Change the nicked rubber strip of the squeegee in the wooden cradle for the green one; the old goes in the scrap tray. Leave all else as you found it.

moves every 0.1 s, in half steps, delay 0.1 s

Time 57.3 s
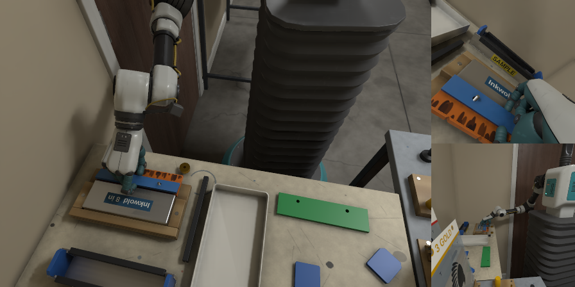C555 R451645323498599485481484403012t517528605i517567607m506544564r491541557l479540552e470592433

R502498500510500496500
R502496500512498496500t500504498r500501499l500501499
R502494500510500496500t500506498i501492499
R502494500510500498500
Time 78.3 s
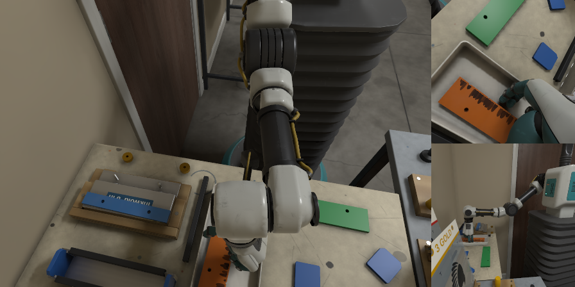C555 R503642289447584512582554482068t515506624i524589626m506589625r490540566l479539560e525583360

R506462502496500490500t501510500i500496500m500495500r500500498l500500498
R500438504496500488500t500504500i500498500m500498500r499500500l500500499
R492428512498498490500t500497500i500500499m500500501r500500501l500500501
R465442531498496490500i500501500m500502500r500500501l500500501
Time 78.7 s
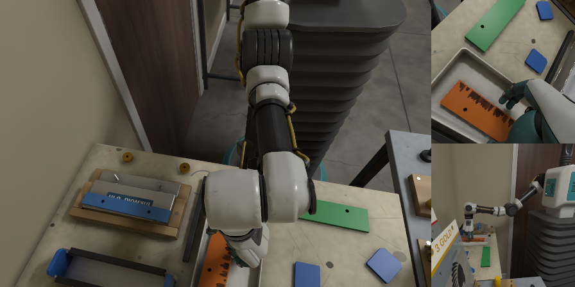C555 R504634289452587510585549481060t515511624i524586626m506586625r490540565l479539558e523584361

R441468555500494488500t500496500i500501500
R421492571500492486500
R413498575498492486500
R413502579498490486500
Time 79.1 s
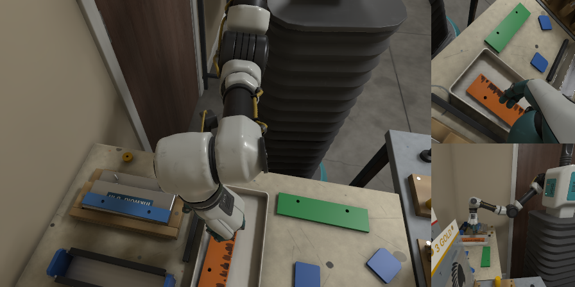C555 R492629299459591507590541485066t515507625i524587625m506587625r490540566l479539559e513590368

R417502579498490484500
R423504585498486484500
R427504589498482486500
R434504597498476486500
